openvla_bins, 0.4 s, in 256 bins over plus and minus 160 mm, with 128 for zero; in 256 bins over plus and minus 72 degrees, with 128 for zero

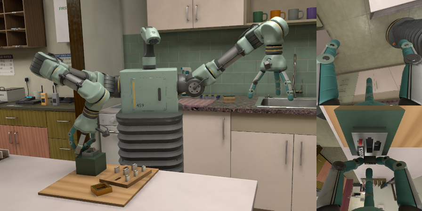R -316 169 1272, -37 88 29, -73 -8 -68, 27, tips 0 -23 147, 22 13 146, -14 8 144. L 429 -40 1210, 3 99 17, -100 2 6, 142, tips 0 82 147, 71 -41 147, -71 -41 147. Camera 463, -3 -99 -16

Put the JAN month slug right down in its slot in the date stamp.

127 123 128 128 128 128 22 128 128 128 128 128 128 128 128 128 128 128 128 128 128 128 255 128 128 128 128 128 128 128 128 128
